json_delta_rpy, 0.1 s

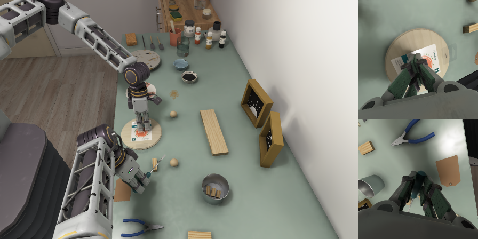R 446 26 82, 31 -4 -95, -71 66 -26, 20. L 462 304 25, 0 -30 -95, 0 -95 30, 0. Camera 524 -299 745, 9 65 -75, 99 -13 2

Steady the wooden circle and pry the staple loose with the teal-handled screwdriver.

{"right": {"position": {"x": -0.3, "y": 6.1, "z": 3.0}, "rotation": {"roll": -3.8, "pitch": -1.1, "yaw": 6.7}, "grip": 0.00}}
